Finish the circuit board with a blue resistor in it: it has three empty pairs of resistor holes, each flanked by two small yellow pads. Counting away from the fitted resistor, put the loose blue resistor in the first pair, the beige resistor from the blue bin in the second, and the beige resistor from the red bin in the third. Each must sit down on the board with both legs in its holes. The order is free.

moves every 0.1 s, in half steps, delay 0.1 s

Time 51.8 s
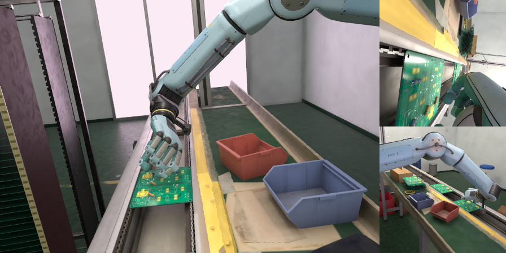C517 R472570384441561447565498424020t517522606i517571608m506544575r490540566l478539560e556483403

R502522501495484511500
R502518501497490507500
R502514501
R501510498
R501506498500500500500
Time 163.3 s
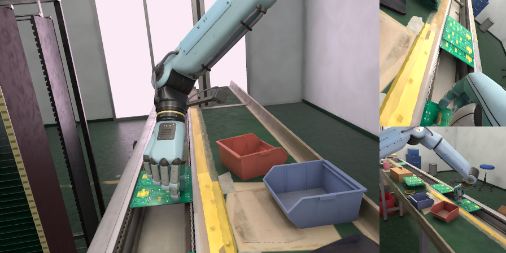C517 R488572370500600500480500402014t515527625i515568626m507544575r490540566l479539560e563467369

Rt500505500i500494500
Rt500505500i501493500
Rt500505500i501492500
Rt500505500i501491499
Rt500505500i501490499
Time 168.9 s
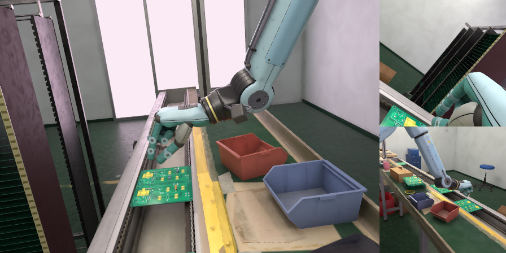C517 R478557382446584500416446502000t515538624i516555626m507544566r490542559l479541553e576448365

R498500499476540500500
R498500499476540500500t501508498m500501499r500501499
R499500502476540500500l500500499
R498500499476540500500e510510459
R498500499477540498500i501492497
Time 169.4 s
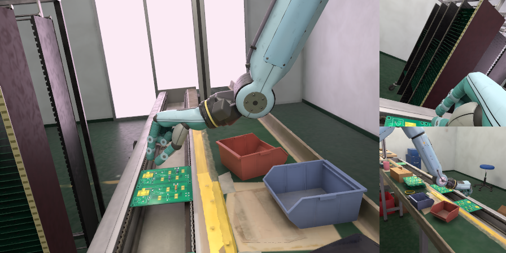C517 R477557382447585500421451536000t515538625i516555626m507545565r490542558l479541553e577449359

R497502497478538494500t501508497
R496504500482532487500t501509497i502491497m500500499r500500499l500501499
R491506500486526478500i502490496
R490510502492520470500t501510497m500500498r500501498
R488514501495514463500
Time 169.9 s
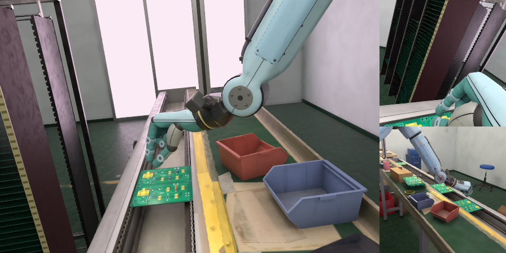C517 R476559382453588500431463562000t515538625i517555626m507545564r490542557l478542552e579451351

R488516501495510463500t501512496i502488496e522628347
R483502490497504468500e525660342
R484494482497502472500t501514495i502487495e519650379
R487494485498502471500e502622433
R489504495499506464500t501513496e483594479
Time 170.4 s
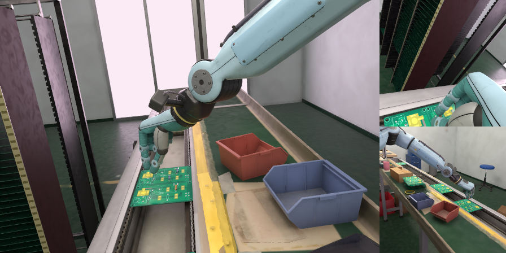C517 R474562382476597500428482568000t515538625i517555626m507545563r490543556l478542551e583474326

R489508499499506464500t500509497i500491497e473568505
R492508503501506470500t500506498i500494498m500500501r500500501
R497504503500504480500r500499501l501499501
R499500502501502489500m500500502r500499502
Rl501499502
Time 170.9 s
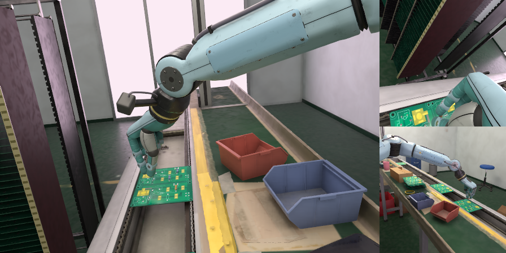C517 R472564381498600500429499570000t515538625i516556626m507545564r490543557l478542551e579488324

Rm500499502
hold
hold
R502516501
R502534501
R502540501
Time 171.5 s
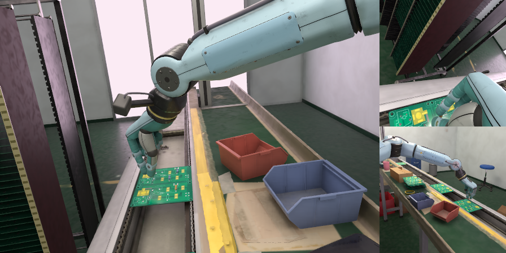C517 R472564381500600500429500570000t515538625i516556626m507544566r490542558l479541553e578489325

R503532499
R503522499
R502516501
hold
R502502501
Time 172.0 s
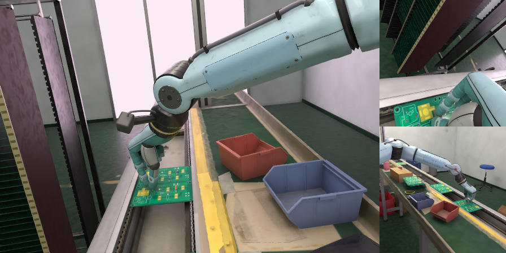C517 R472571381500600500429500570000t515538625i516556626m507544566r490542558l479541553e577492325

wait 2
Rt501505498i501495498m500500501r500500501l500500501
Rt500498499i500502499m500500502r500498503l500500502
Rt500490500i499510500m500498504r500499504l501498503
Rt500488500i499513500m500500507r500500504l501499505
Rt500489500i499513500r500500504
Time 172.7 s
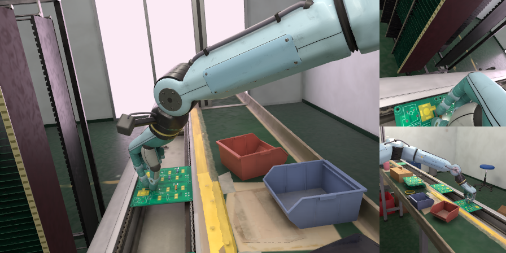C517 R472572381500600500429500570000t515535624i516558625m507543568r490541561l478540555e577493325

Ri499510500r500500502l500500503
Rt500498500r500500502
Ri499500500r500499501
Ri500498500
Ri500497500r500499501
hold
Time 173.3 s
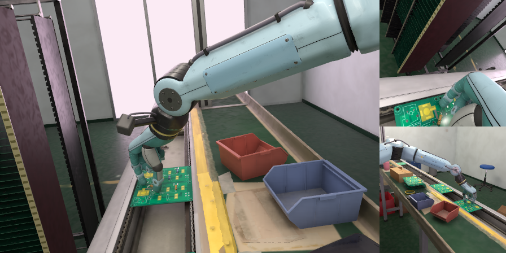C517 R472572381500600500429500570018t515525624i515570625m507544574r490540565l479539559e577493325

Ri500498500
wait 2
R502490501
R502478501
R502456501
R503440499e508474497
R503448499i500501500
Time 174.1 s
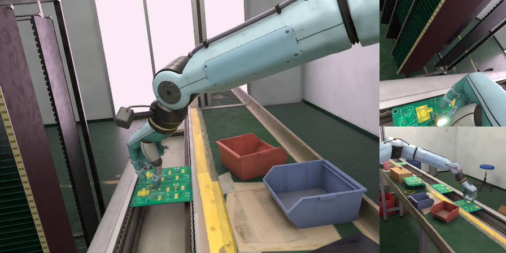C517 R472568381500600500429500570017t515525624i515568625m507544574r490540566l479539560e577491325

hold
hold
hold
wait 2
Rt500496501i500505501
Rt499485502i499517502
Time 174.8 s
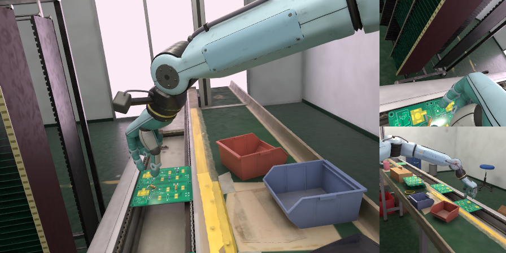C517 R472563381500600500429500570017t515525624i515569625m507544574r490540566l479539560e578488325

Rt500473501i500527501
Rt500469498i500527498
Rt501477497i501520496
hold
hold
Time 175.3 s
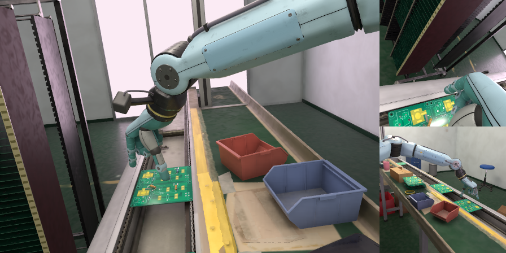C517 R472563381500600500429500570068t515490624i515603625m507544574r490540566l479539560e578488325

hold
R502482501t500501500i500498500
R502468501t500504501i500495502
R502456501t500508501i500492501
R503456499t500510501i500490501
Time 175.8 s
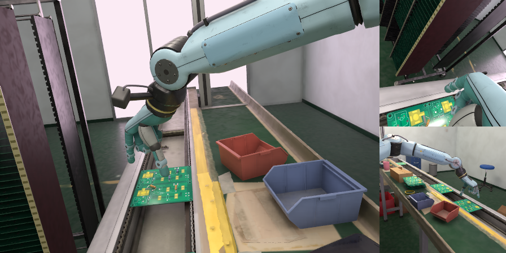C517 R472560381500600500429500570068t515491624i515602625m507544574r490540566l479539560e579487325

R503466499t500511500i500489500
Rt500509498i500490495
Rt500510492i500490489
Rt500511485i500490485
Rt500510485i501491487
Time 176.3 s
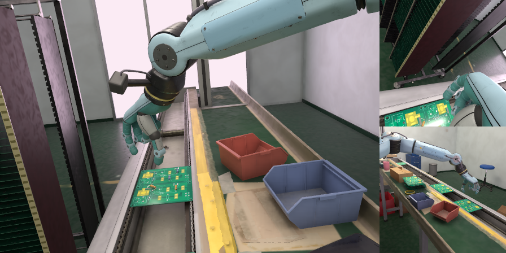C517 R472555381500600500429500570041t516508620i515583618m507544574r490540566l479539560e579484325

Rt500508489i501491493
Ri500497497
R502498501i500497499
Rt501504500i501497500
Rt500503500i500497500
Rt500499500i500499500
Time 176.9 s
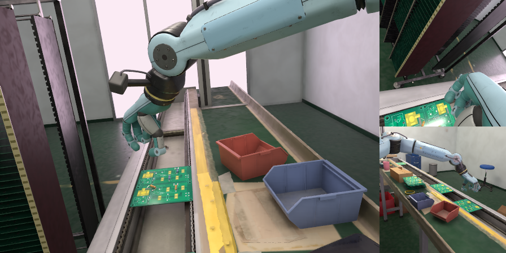C517 R472555381500600500429500570025t516519606i516573607m507544574r490540566l479539560e579484325

R503498503501500498500t500502500i500499500
R506502507503500497500t500503499i500496499r500500499
R508504512506498496500t500499500i500499500r500501500e497494505
R511506514507496494500t501501500i500501500e498486508
R511508518510496493500e496478514
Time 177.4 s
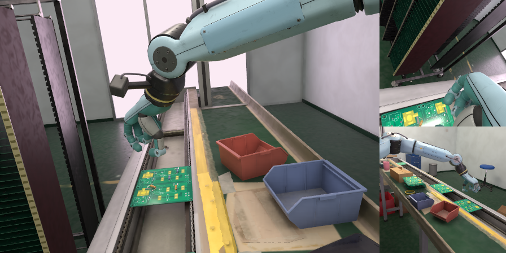C517 R473556382502600503428500570021t516521606i517570607m507544574r490540566l479539560e579484326

R513512519512494492500e495478515
R513512519515490491500e497474516
R513512519516488490500e496474518
R512510517518484489500e494468522
R510510511518480489500e495464524
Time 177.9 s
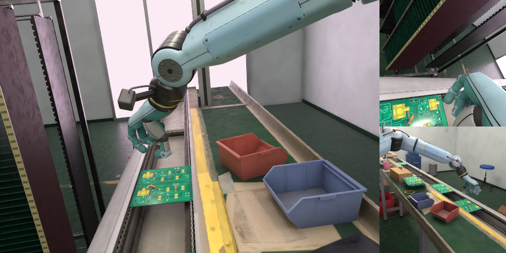C517 R475559387508599513424498565020t517522606i517572607m507544574r490541566l479539560e578479329

R500508513522472490500e494464528
R487506518523464493500e489468534
R474504519526456497500e483470543
R464502512525450498500e484470545
R457500498524444500500e484468548
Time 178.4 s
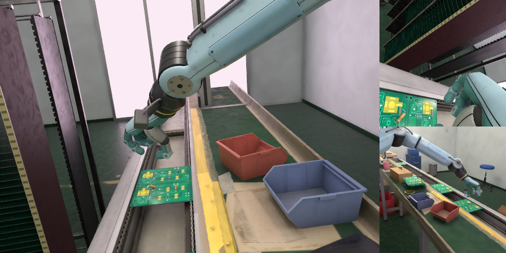C517 R473561391508595531411493544021t517522606i517572607m507544574r490541566l479539560e576472335

R454498481522438499500e489466548
R453496463517432501500e487466551
R453494443514428502500e489464552
R457490427512424503500
R462486410507422503500
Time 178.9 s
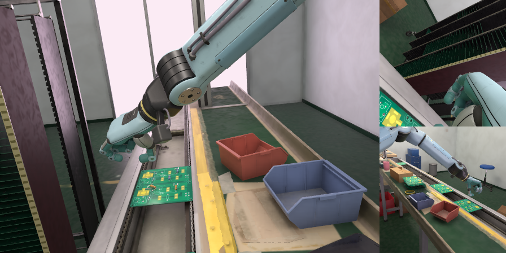C517 R462561385490589544401489498021t517522606i517572607m507544574r490541566l479539560e573465345

R472482399504420506500e495464553
R479478393503416508500e495466555
R487476395502412510500e494472557
R492476421504410511500e488480565
R499480460510410511500
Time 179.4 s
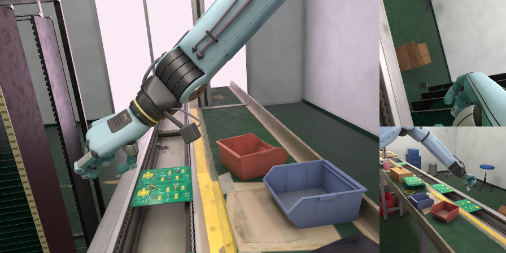C517 R455557364461586533420486442021t517522606i517572607m507544574r490541566l479539560e572458356

R509488495513412510500
R522496515514416509500
R535502525513420506500
R547506528509426504500e483504565
R554506531508432502500e486502564
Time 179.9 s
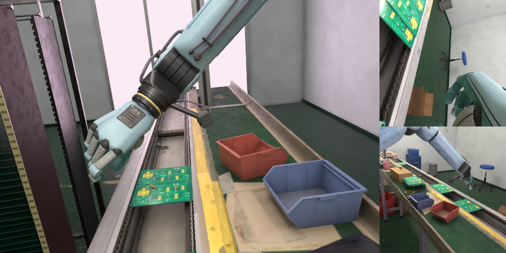C517 R458556361442581510470490405021t517522606i517572607m507544574r490541566l479539560e568457370

R559508534505438498500e489502561
R559506534504446495500e491504553
R554510545504456495500
R541516568508468497500
R529522584510480498500e489516528
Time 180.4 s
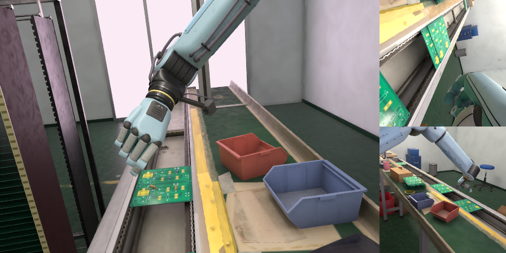C517 R469558368443581490510494401021t517522606i517572607m507544574r490541566l479539560e566457382

R520522582509488500500e487520523
R514516561507492499500e491516514
R509508537504496500500
hold
hold
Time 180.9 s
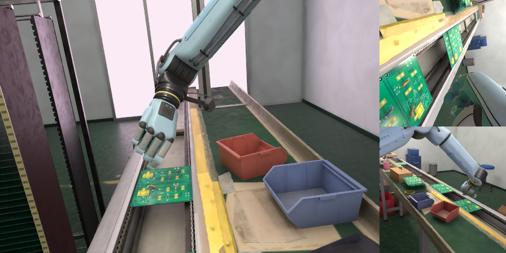C517 R472561381444582489518500402021t517522606i517572607m507544574r490541566l479539560e564460387

hold
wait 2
R503500499498494504500
R503504499497488507500
R504512502494478513500
R504516502492472516500
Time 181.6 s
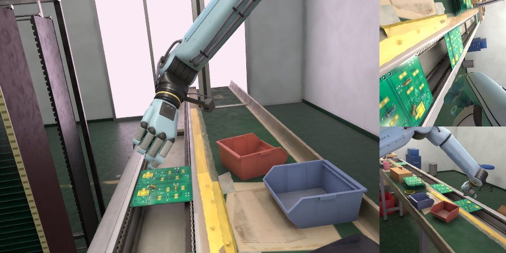C517 R472562382443581487521499402021t517522606i517572607m507544574r490541566l479539560e564461388

R503520503489466519500
R502518501489464519500
R503520503488462521500
R502520501488462521500
R503522503488462521500
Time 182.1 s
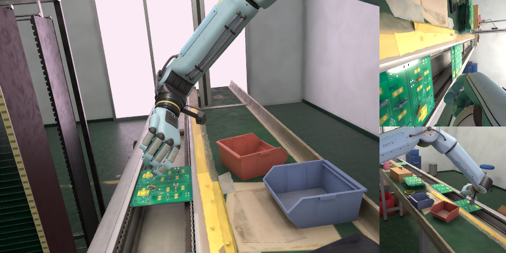C517 R472566381438572468543497410021t517522606i517572607m507544574r490541566l479539560e560469395

R502522501488462521500
R502522501488464521500
R501522503491466520500
R502522501493472515500
R502522501495480511500
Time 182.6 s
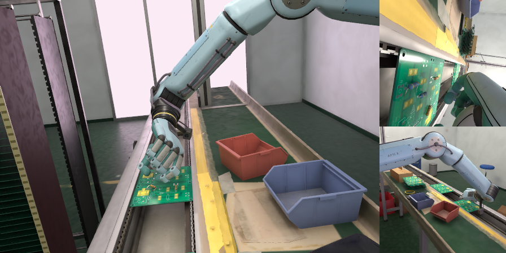C517 R472570381440559446566498425021t517522606i517572607m507544574r490541566l479539560e556483402

R502520501497488507500
R502516501
R501510498
R501506498
hold
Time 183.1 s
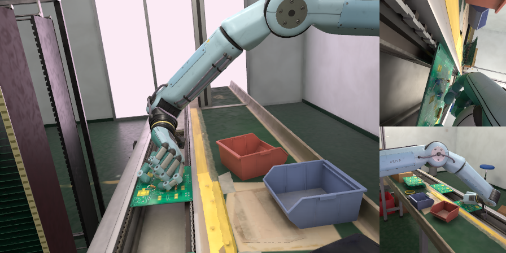C517 R472575381443555439573500432021t517522606i517572607m507544574r490541566l479539560e554490405

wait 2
Rt500503500i500497500
Rt501504500i500495500
Rt501504500
Rt501503500i500495500
Ri501495500
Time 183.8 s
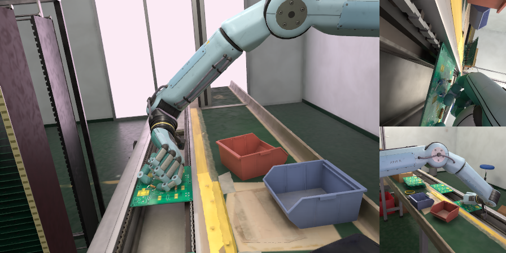C517 R472575381443555439573500432015t516526606i517568607m507544574r490541566l479539560e554491404

Rt501502500
Rt501502500i501495500
Rt501503500i501495500
Rt500503500
Rt500499500i500499500
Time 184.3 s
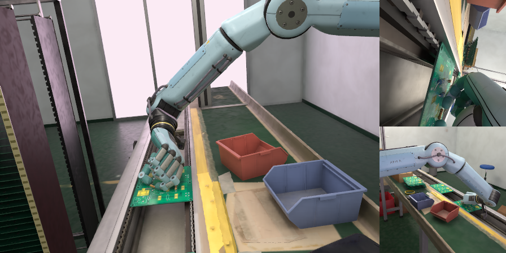C517 R472575381443555439573500432009t517529606i518562608m507544574r490541566l479539560e554491404

Rt500502499i500497499r500500499l500500499
Rt501505498i501495497m500500497r500500497l500500497
Rt501507498i501494497l501500497
Rm500500497r500500497
Rt501507497i501492496m500500497r500500497l501501497
